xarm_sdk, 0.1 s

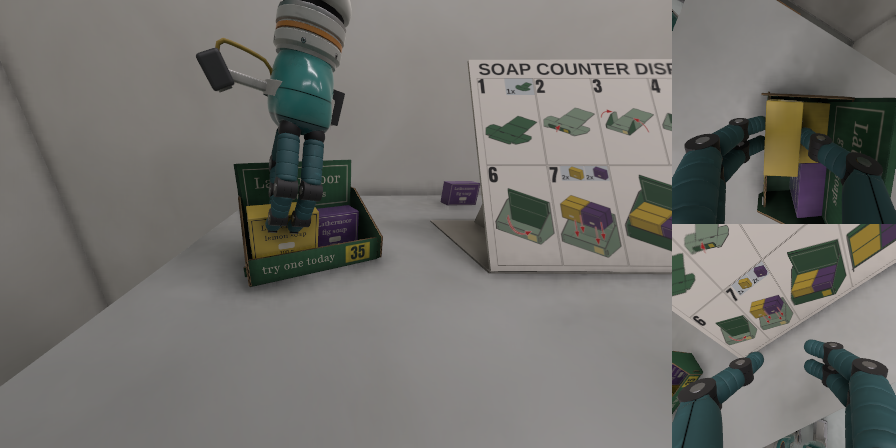R 480 -148 133, 55 33 -77, 11 -94 -33, 42, tips 0 -30 146, 12 29 147, -12 29 147. L 358 231 81, -10 23 -97, 57 81 13, 30, tips 0 23 145, 12 -24 146, -12 -24 146. Base. Head 32 21. Camera 182 49 157, 80 49 -35, 52 -85 0
right.set_servo_cartesian([480.2, -147.8, 132.7, -156.7, -33.5, -6.9])
right.set_gripper_position(281)
right.move_thumb(0.0, -29.9, 145.7)
right.move_index(11.5, 28.7, 146.6)
right.move_middle(-11.5, 28.9, 146.5)
left.set_servo_cartesian([357.8, 230.7, 81.2, 172.5, -12.4, 146.2])
left.set_gripper_position(201)
left.move_thumb(0.0, 22.6, 144.9)
left.move_index(11.5, -24.2, 146.0)
left.move_middle(-11.5, -24.4, 146.1)
base.move(0.0, 0.0, 0.0)
head.move(31.6, 20.6)

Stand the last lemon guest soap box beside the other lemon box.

right.set_servo_cartesian([480.4, -148.0, 132.5, -156.7, -33.5, -6.9])
right.set_gripper_position(282)
right.move_thumb(0.0, -29.8, 145.6)
right.move_index(11.5, 28.6, 146.5)
right.move_middle(-11.5, 29.0, 146.4)
left.set_servo_cartesian([358.0, 231.6, 77.1, 172.5, -12.4, 146.2])
left.set_gripper_position(100)
left.move_thumb(0.0, 9.0, 140.5)
left.move_index(11.5, -13.4, 143.0)
left.move_middle(-11.5, -13.4, 143.1)
base.move(0.0, -0.1, 0.0)
